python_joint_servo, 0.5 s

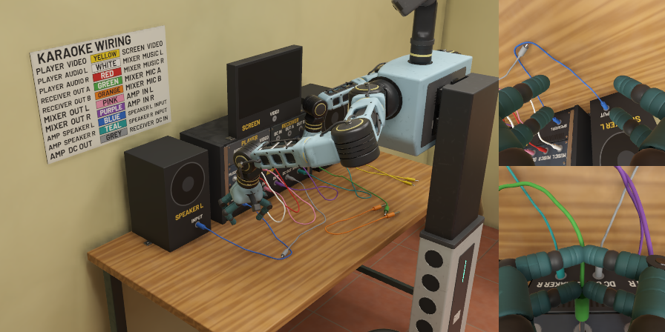R joints 70 23 -94 90 69 -77 -20, 458 -49 122, 5 0 -100, 0 100 0, 0, tips 19 -4 110, 19 6 111, -19 8 107, -19 -8 106. L joints 85 122 -106 120 93 -56 -127, 290 486 191, 26 -15 -95, 50 87 -1, 57, tips 19 36 119, 19 -37 119, -19 -37 119, -19 37 119. Torso joints 815. Base. Camera -711 1559 1015, 61 -67 -41, -74 -67 -1
right.servo_j([1.226, 0.409, -1.641, 1.578, 1.199, -1.350, -0.345])
right.gripper.move(0.000)
right.move_thumb(0.019, -0.004, 0.110)
right.move_index(0.019, 0.006, 0.111)
right.move_middle(-0.019, 0.008, 0.107)
right.move_ring(-0.019, -0.008, 0.106)
left.servo_j([1.480, 2.134, -1.851, 2.091, 1.625, -0.984, -2.209])
left.gripper.move(0.057)
left.move_thumb(0.019, 0.036, 0.119)
left.move_index(0.019, -0.037, 0.119)
left.move_middle(-0.019, -0.037, 0.119)
left.move_ring(-0.019, 0.037, 0.119)
torso.move(0.815)
base.move(0.000, 0.000, 0.000)

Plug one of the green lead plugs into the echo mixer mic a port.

right.servo_j([1.243, 0.404, -1.624, 1.564, 1.218, -1.368, -0.363])
right.move_thumb(0.019, 0.008, 0.100)
right.move_index(0.019, -0.010, 0.095)
right.move_middle(-0.019, -0.002, 0.098)
right.move_ring(-0.019, 0.002, 0.098)
left.move_thumb(0.019, 0.037, 0.119)
